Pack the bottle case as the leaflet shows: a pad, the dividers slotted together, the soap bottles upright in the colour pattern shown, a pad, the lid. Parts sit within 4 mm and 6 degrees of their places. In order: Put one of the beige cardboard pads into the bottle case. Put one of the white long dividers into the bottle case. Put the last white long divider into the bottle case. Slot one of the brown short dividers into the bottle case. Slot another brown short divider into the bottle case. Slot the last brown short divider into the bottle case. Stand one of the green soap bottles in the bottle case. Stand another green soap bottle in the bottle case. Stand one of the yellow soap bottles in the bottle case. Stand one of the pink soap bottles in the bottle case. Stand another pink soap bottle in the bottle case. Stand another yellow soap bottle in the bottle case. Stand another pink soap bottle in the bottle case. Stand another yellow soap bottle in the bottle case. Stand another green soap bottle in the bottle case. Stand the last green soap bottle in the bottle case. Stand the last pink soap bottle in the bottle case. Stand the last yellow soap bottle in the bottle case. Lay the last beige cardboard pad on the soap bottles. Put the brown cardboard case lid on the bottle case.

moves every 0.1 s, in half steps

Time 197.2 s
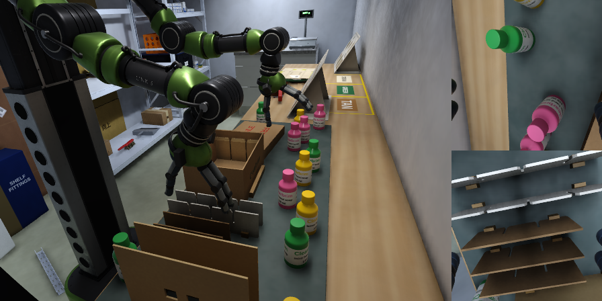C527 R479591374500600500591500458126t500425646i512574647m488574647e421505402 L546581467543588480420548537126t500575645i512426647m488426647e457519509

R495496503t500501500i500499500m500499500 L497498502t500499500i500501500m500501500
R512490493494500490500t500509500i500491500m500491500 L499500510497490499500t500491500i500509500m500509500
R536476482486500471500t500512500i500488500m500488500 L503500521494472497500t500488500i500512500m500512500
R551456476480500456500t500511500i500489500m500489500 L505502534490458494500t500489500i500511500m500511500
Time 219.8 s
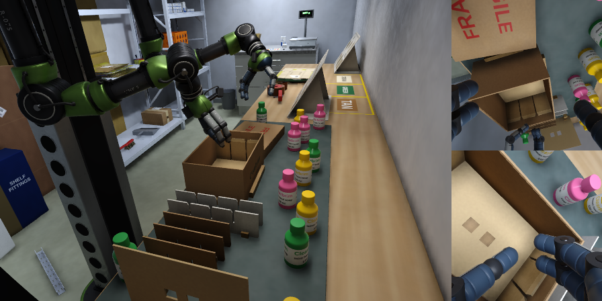C527 R492583427548586482543459419015t500483645i512515647m488515646e388543417 L524568488485584447578477442091t500555646i512446646m488446646e434543521

R471488433445414467500
R472492431440410474500
R471496429436408484500
R473502428435404495500
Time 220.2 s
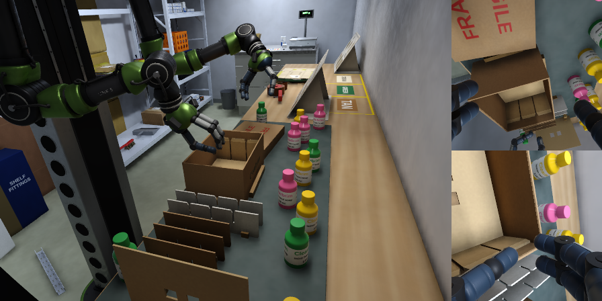C527 R487581414572569489565428477015t500483645i512515647m488515646e374542416 L524568488485584447578478442091t500555646i512446646m488446646e434543521

R473508428434404505500
R476516429436406518500
R478526432439408526500
R483534438445410536500
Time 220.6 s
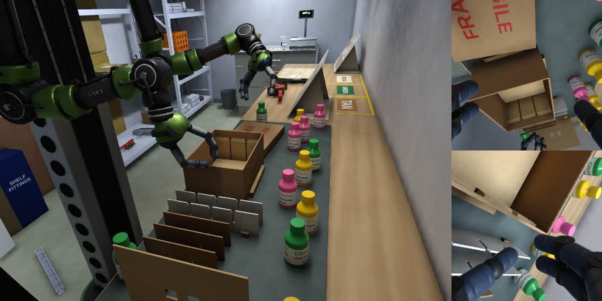C527 R483584402567574504566439543015t500483645i512515647m488515646e372542418 L524568488485584448578478442091t500555646i512446646m488446646e434543521

R486544446451414544500
R491550459457418550500
R495554471463422553500
R499554482470430552500
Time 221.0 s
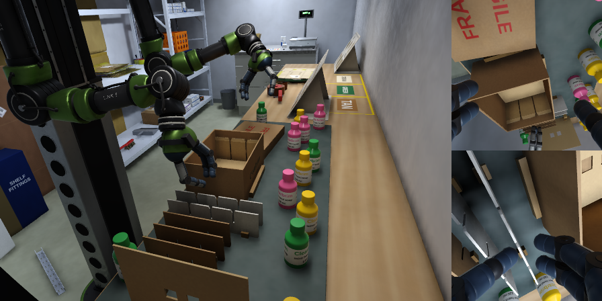C527 R481593395538592510546472584015t500483645i512515647m488515646e382543417 L524568488485584448578478442091t500555646i512446646m488446646e434543521

R501552490477442548500
R501558497486462533500
R500560500
R497544502
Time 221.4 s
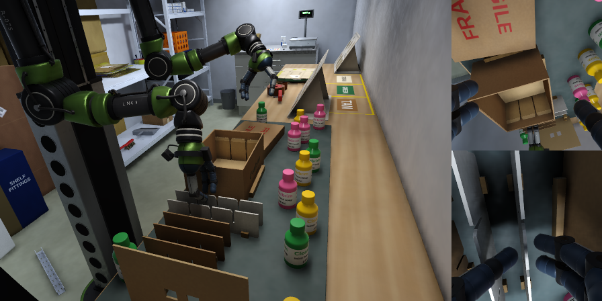C527 R481604394517598509531486594015t500483645i512515647m488515646e391543416 L524568488485584448578478442091t500555646i512446646m488446646e434543521

R496522500
hold
hold
hold
Rt500503500i500496500m500496500
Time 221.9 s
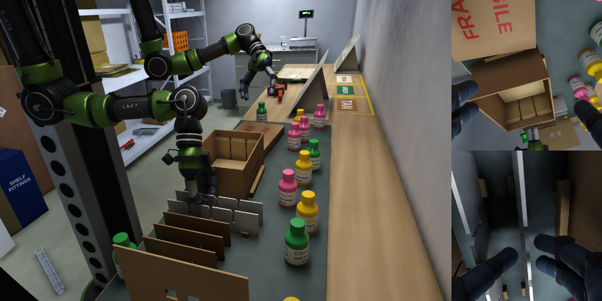C527 R481606394518598508531486594015t500483645i512515647m488515646e391543416 L524568488485584448578478442091t500555646i512446646m488446646e434543521

Rt500504500i500495500
Ri500495500m500496500
Rt500504500i500495500m500495500
Rt500504500i500495500
